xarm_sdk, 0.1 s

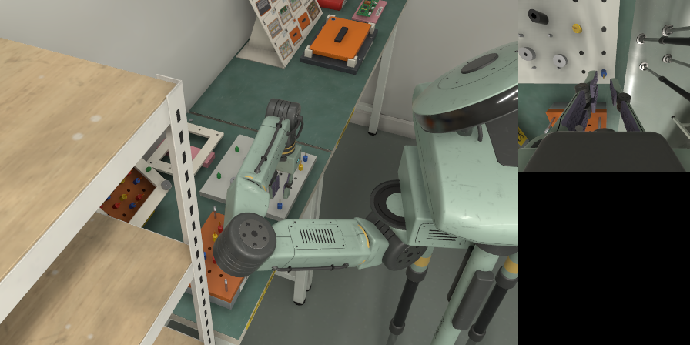R 479 -210 70, 0 0 -100, -95 32 0, 21. Base. Camera 451 755 1094, 6 -71 -71, -100 -8 0
arm.set_servo_cartesian([479.4, -210.4, 70.3, -179.9, 0.2, -108.7])
arm.set_gripper_position(148)
base.move(0.0, 0.0, 0.0)

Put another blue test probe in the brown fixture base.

arm.set_servo_cartesian([479.5, -211.4, 49.3, -179.9, -0.1, -108.7])
base.move(-0.1, 0.1, 0.0)
